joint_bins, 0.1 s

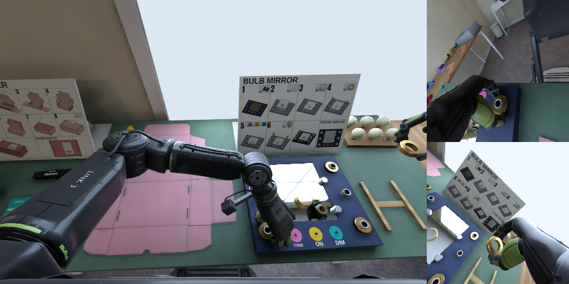R joints 76 108 -68 115 100 -59 -4, 353 -475 265, -1 1 -100, 98 19 -1, 37, tips 15 20 124, 23 73 125, 6 73 125, -10 44 56, -22 42 51. L joints 66 -1 -97 95 93 -60 -51, 216 -156 47, 0 0 -100, 77 63 0, 40, tips 13 -17 124, 24 -72 125, 6 -72 125, -10 -42 56, -22 -42 51. Torso joints 426. Base. Head 0 52. Camera 97 -4 608, 62 0 -78, 0 -100 0

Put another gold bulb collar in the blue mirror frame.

131 129 107 134 115 144 134 60 128 128 128 128 128 128 128 128 128 128 128 128 128 128 128 128 128 128 128 128 128 128 145 128 130 128 128 125 128 128 125 128 128 129 130 128 129 129 131 128 128 128 128 128
